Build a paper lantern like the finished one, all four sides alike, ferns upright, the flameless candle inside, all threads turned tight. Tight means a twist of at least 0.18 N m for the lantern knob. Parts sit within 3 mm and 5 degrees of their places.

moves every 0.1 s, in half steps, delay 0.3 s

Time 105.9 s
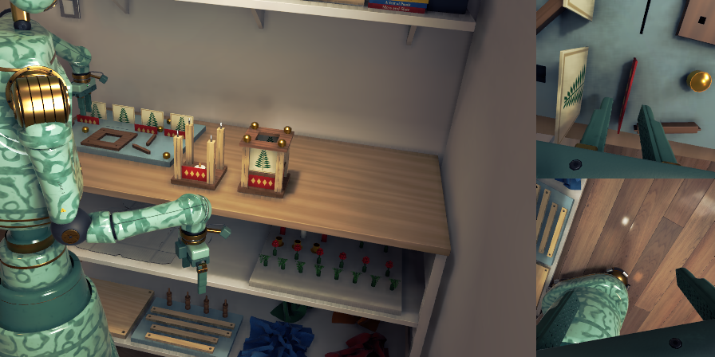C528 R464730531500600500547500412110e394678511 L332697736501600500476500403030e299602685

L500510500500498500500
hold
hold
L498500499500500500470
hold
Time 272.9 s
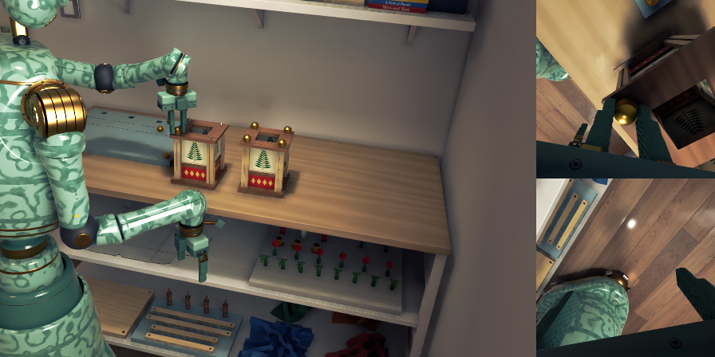C528 R459740554499600500561500421110e395689522 L438668633499600500587501549024e376636661

L500498500500488500500
L501498498500456500500
L498500499500422500500
L498500499500402500500
L498498499500394500500e497474515
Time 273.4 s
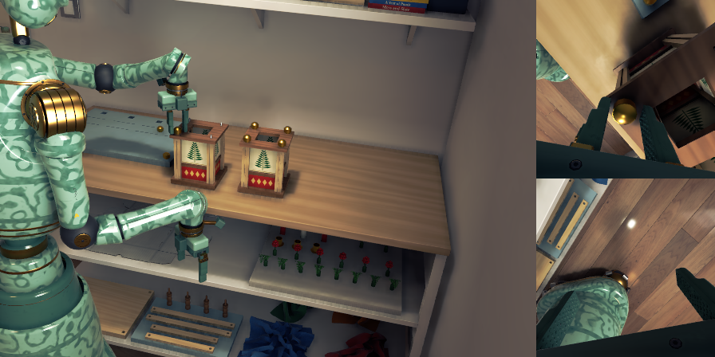C528 R459740554499600500561500421110e395689522 L439667634499600500586501551034e377636661

L500498500498392499500
L498498499500392500500
L498498499500392500500
L500498500500392500500
L500500500500392500500
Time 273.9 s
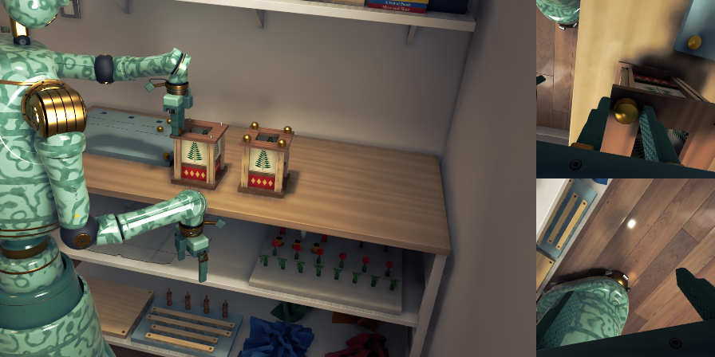C528 R459740554499600500561500421110e395689522 L439668634500600500503500600034e376626666

L498498499500390500500
L498498499500390500500
L498498499497392500500e496478505
L500498500497394500500
L500500500500394500500
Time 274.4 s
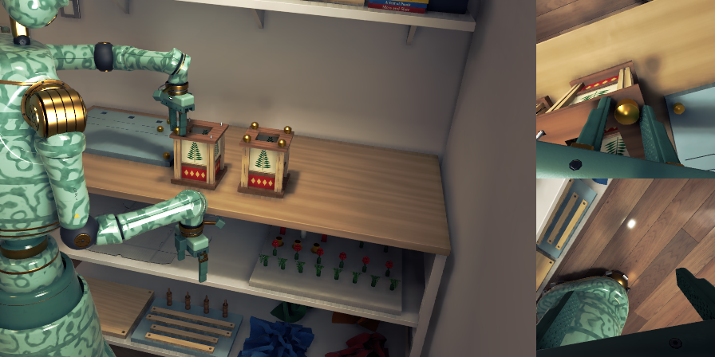C528 R459740554499600500561500421110e395689522 L439667633500600500421499561034e376619668

L498498499502392501500
L498498499499392502500
L498498499500390500500
L498500499500390500500
L498498499499392502500
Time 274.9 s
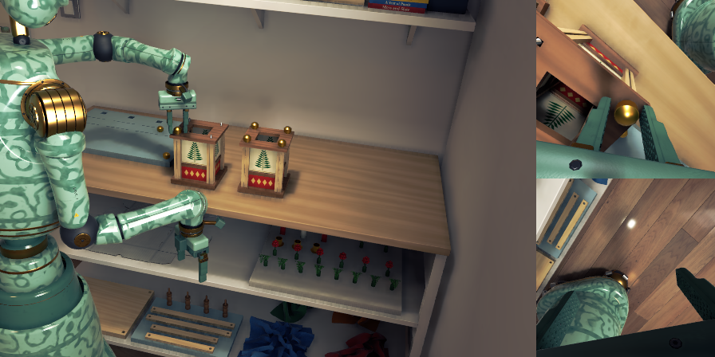C528 R459740554499600500561500421110e395689522 L439667634500600500407500463034e376611669

L500498500499394502500
L500498500500392500500
L498498499500392500500
L498498499500392500500
L498500499500392500500
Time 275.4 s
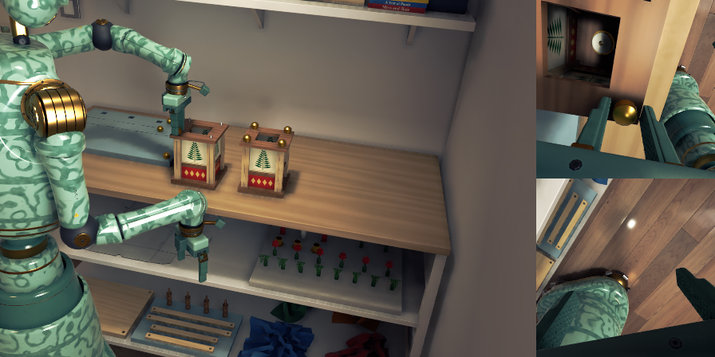C528 R459740554499600500561500421110e395689522 L439667634499600500496500400034e376599667

L498500499500392500500
L500498500500392500500
L500498500499398502500
L498498499500410500500
L498498499500446500500
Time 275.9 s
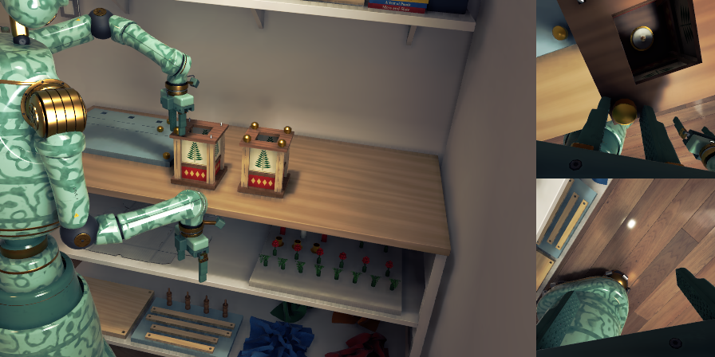C528 R459740554499600500561500421110e395689522 L439667633500600500578500438034e376592664

L498498499500482500500
hold
L500500500
L500500500500502500482
hold
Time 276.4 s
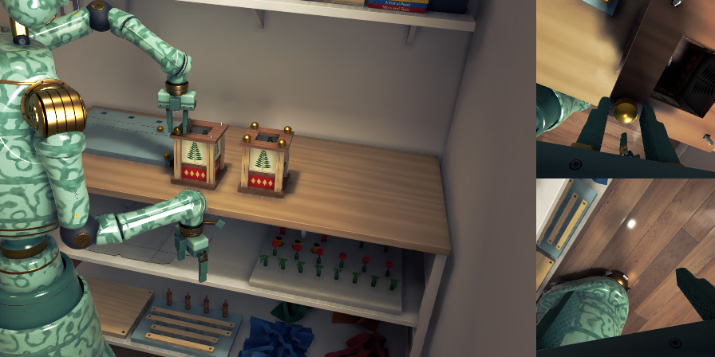C528 R459740554499600500561500421110e395689522 L439667633499600500600501498034e377586661

L500498500500510500500
L500498500500544500500
L500498500500580500500e498522513
L500498500500600500500
L500498500498608499500
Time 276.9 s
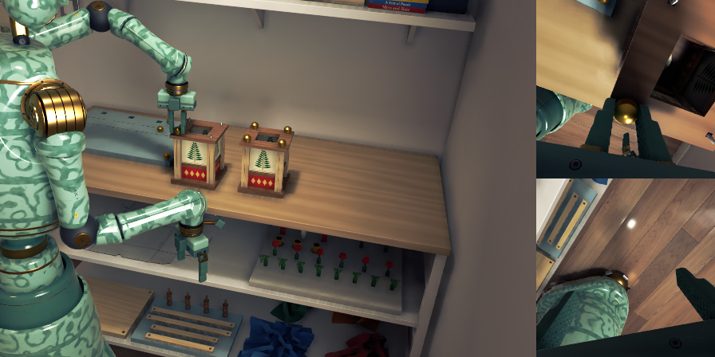C528 R459740554499600500561500421110e395689522 L438667633499600500599501490024e377587661

L501500498498610499500
L503500500498610499500
L503500500498608499500
L503500500500608497500
L503500500500608497500
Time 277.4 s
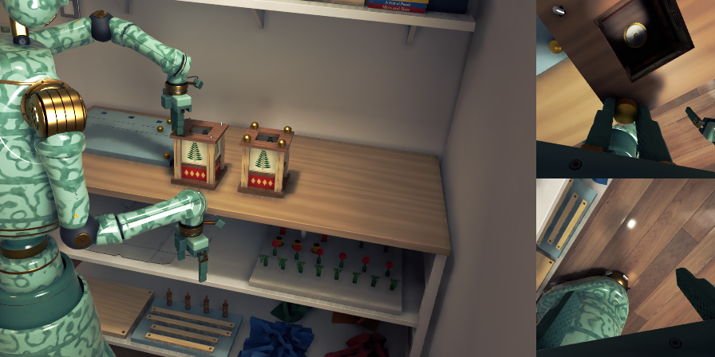C528 R459740554500600500561500421110e395689522 L438667634499600500538500408024e376597666

L503500500498608499500
L501500498498610499500
L500500500498610499500
L500500500500610500500
L500500500501608498500
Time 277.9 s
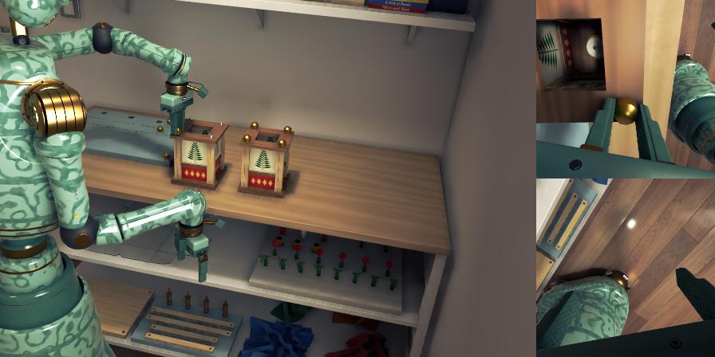C528 R459740554499600500561500421110e395689522 L438668633499600500440499420024e376607668

L500500500498604499500
L500500500498594499500
L500502500501558498500
L498502499501522498500
hold
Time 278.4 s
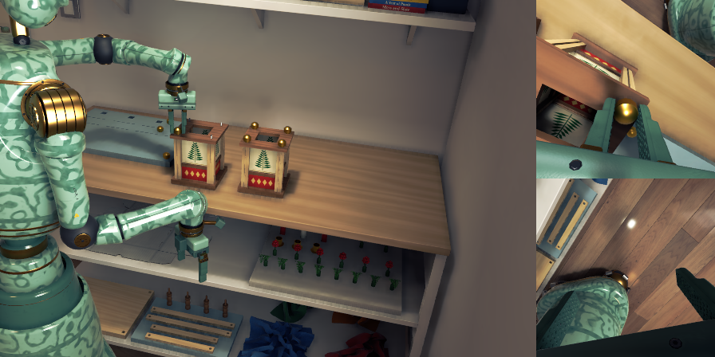C528 R459740554499600500561500421110e395689522 L439668634499600499400499505025e375615668

L498500499
L498500499499500502523
hold
hold
hold
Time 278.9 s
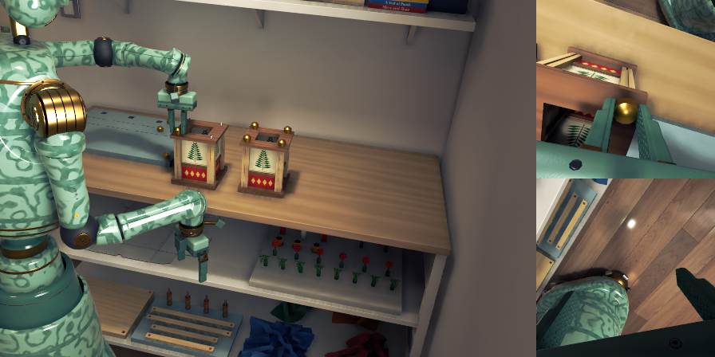C528 R459740554499600500561500421110e395689522 L439668634500600500401500514033e375616668

L500496500
L498482499
L498464499
L494450505500494500500
L486446512500488500500
L472460529500482500500
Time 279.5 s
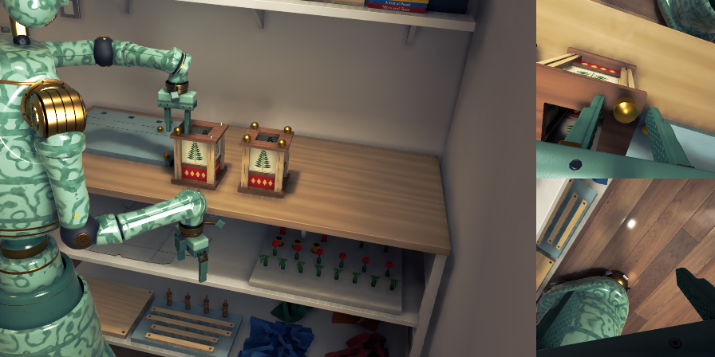C528 R459740554499600500561500421110e395689522 L438665633499600499401499515048e376613669

L456480547500478500500
L443492562500474500500
L435496569500472500500
L431496571500472500500
L430498573499470502500
